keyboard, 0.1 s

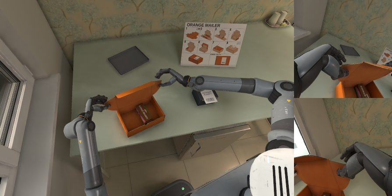R 82 740 606, -88 45 -15, -34 -36 87, 34, tips 17 21 123, 26 71 125, 6 72 124, -15 72 121. L -202 759 468, 75 46 48, 54 0 -84, 26, tips 17 -26 124, 25 -68 124, 6 -68 124, -14 -68 121. Base. Camera 1938, 1 84 55, 100 -2 0

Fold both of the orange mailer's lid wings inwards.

R> d2 f3 w2 k4 e1 l1 x7
